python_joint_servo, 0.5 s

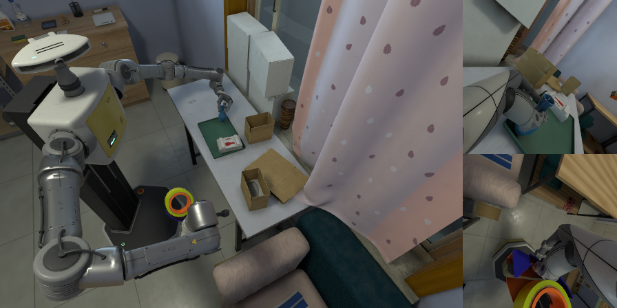R joints 77 81 -91 96 -65 87 -72, 474 -316 1002, -37 68 -64, -15 -72 -68, 0, tips 17 43 133, 25 56 135, 6 57 135, -11 55 131. L joints 15 58 -16 54 143 -80 -25, 517 471 835, -20 -94 -29, -98 21 0, 4, tips 16 -36 133, 17 -65 135, 7 -48 69, -11 -45 61. Torso joints 747. Base. Camera 656 -672 1881, -5 61 -79, 100 7 0
right.servo_j([1.347, 1.411, -1.582, 1.680, -1.142, 1.514, -1.259])
right.gripper.move(0.000)
right.move_thumb(0.017, 0.043, 0.133)
right.move_index(0.025, 0.056, 0.135)
right.move_middle(0.006, 0.057, 0.135)
right.move_ring(-0.011, 0.055, 0.131)
left.servo_j([0.271, 1.018, -0.275, 0.948, 2.501, -1.393, -0.431])
left.gripper.move(0.004)
left.move_thumb(0.016, -0.036, 0.133)
left.move_index(0.017, -0.065, 0.135)
left.move_middle(0.007, -0.048, 0.069)
left.move_ring(-0.011, -0.045, 0.061)
torso.move(0.747)
base.move(0.000, 0.000, 0.000)

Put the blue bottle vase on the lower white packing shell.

right.servo_j([1.349, 1.414, -1.580, 1.680, -1.139, 1.517, -1.261])
right.move_thumb(0.012, 0.078, 0.114)
right.move_index(0.020, 0.035, 0.125)
right.move_middle(0.006, 0.052, 0.132)
right.move_ring(-0.011, 0.050, 0.129)
left.servo_j([0.199, 1.083, -0.195, 1.132, 2.480, -1.323, -0.328])
left.gripper.move(0.000)
left.move_thumb(0.018, -0.061, 0.124)
left.move_index(0.022, -0.041, 0.124)
left.move_middle(0.007, -0.048, 0.068)
left.move_ring(-0.011, -0.046, 0.061)
torso.move(0.746)
